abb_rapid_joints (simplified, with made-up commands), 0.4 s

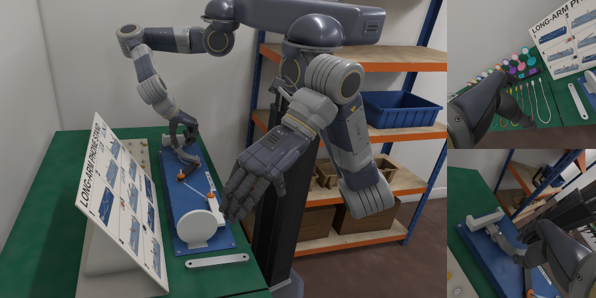R joints 34 82 -111 110 -71 89 63, 241 -140 116, 0 0 -100, -98 -20 0, 32, tips 15 23 125, 24 70 126, 6 71 126, -10 40 66, -21 39 60. L joints 91 49 -41 123 65 -110 -1, 337 398 279, 0 0 -100, -100 0 0, 96, tips 15 12 123, 21 -106 124, 4 -106 125, -13 -107 122, -28 -104 102. Torso joints 619. Base. Camera 627 754 613, -46 -75 -47, -87 49 6
T_ROB_R: MoveAbsJ [33.8,82.3,-111.2,110.4,-71.1,88.6,63.3], v10, fine, tool0;
T_ROB_R: g_MoveTo 32.2;
T_ROB_R: Set_thumb [15.1,23.0,124.8];
T_ROB_R: Set_index [23.9,70.0,125.8];
T_ROB_R: Set_middle [6.0,70.5,125.7];
T_ROB_R: Set_ring [-9.6,40.2,66.1];
T_ROB_R: Set_little [-21.4,39.4,59.7];
T_ROB_L: MoveAbsJ [90.6,49.1,-40.7,123.0,64.8,-109.8,-0.7], v10, fine, tool0;
T_ROB_L: g_MoveTo 96.0;
T_ROB_L: Set_thumb [15.1,12.0,123.1];
T_ROB_L: Set_index [21.1,-105.7,124.2];
T_ROB_L: Set_middle [4.0,-106.2,125.3];
T_ROB_L: Set_ring [-12.5,-106.9,121.5];
T_ROB_L: Set_little [-28.1,-104.4,102.2];
Set_torso [618.8];
Set_base [0.0,0.0,0.0];

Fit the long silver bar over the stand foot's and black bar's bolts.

T_ROB_R: MoveAbsJ [33.9,83.5,-109.8,111.2,-69.6,89.5,63.8], v30, fine, tool0;
T_ROB_R: Set_thumb [15.3,23.1,124.8];
T_ROB_R: Set_index [23.9,70.2,125.9];
T_ROB_R: Set_middle [6.0,70.2,125.7];
T_ROB_R: Set_ring [-9.6,40.6,65.6];
T_ROB_R: Set_little [-21.3,39.4,59.8];
Set_base [-0.1,0.2,0.0];
